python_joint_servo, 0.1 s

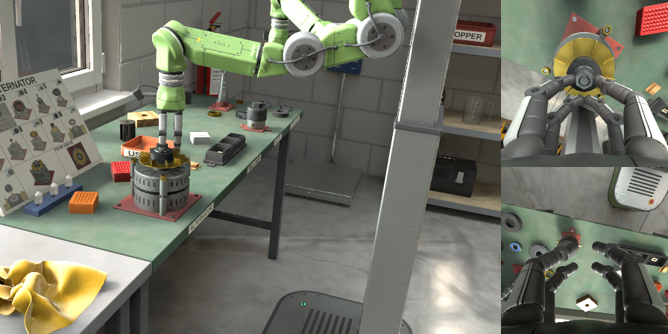R joints 34 -24 78 60 115 153 -22, 397 -413 242, 0 0 -100, -24 97 0, 23, tips 18 -19 146, 18 20 147, -18 19 146, -18 -19 147. L joints 15 -28 86 40 41 -120 144, 459 295 164, 0 0 -100, 47 -88 0, 23, tips 18 19 147, 18 -20 147, -18 -7 147, -18 7 147. Torso joints 774. Base. Camera -118 1477 614, 27 -89 -36, -94 -32 8
right.servo_j([0.596, -0.416, 1.368, 1.050, 2.013, 2.674, -0.391])
right.gripper.move(0.023)
right.move_thumb(0.018, -0.019, 0.146)
right.move_index(0.018, 0.020, 0.147)
right.move_middle(-0.018, 0.019, 0.146)
right.move_ring(-0.018, -0.019, 0.147)
left.servo_j([0.256, -0.491, 1.499, 0.689, 0.714, -2.089, 2.511])
left.gripper.move(0.023)
left.move_thumb(0.018, 0.019, 0.147)
left.move_index(0.018, -0.020, 0.147)
left.move_middle(-0.018, -0.007, 0.147)
left.move_ring(-0.018, 0.007, 0.147)
torso.move(0.774)
base.move(0.000, 0.000, 0.000)

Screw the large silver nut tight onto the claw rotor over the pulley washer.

right.move_thumb(0.018, -0.020, 0.146)
right.move_middle(-0.018, 0.018, 0.146)
left.gripper.move(0.003)
left.move_thumb(0.018, -0.006, 0.136)
left.move_index(0.018, 0.016, 0.129)
left.move_middle(-0.018, 0.025, 0.126)
left.move_ring(-0.018, -0.025, 0.126)
